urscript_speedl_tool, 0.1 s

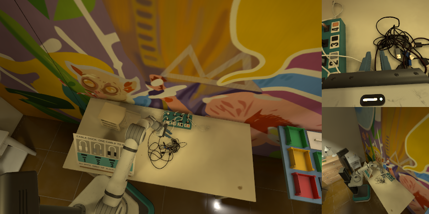R 153 1409 532, 70 68 -20, -27 -1 -96, 22. Base. Camera 2194, 5 87 49, 100 -6 0

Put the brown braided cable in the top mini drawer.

speedl(in_tool([-0.052, -0.017, 0.052, -0.09, 0.00, 0.08]), a=5)
rq_move(205)
set_base([0.000, 0.000, 0.00])
